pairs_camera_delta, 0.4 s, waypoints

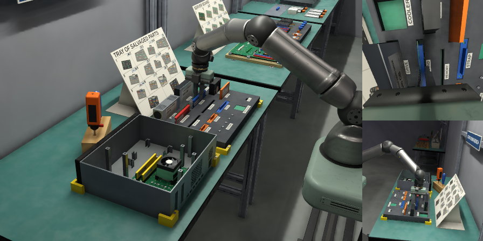R 73 -103 1702, -3 88 48, 90 24 -38, 12. Base. Camera 800, 3 -87 -49

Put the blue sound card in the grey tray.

position x=+0 y=+0 z=+0 grip=+14 | base forward=+0 left=+0 turn_left=+0.0
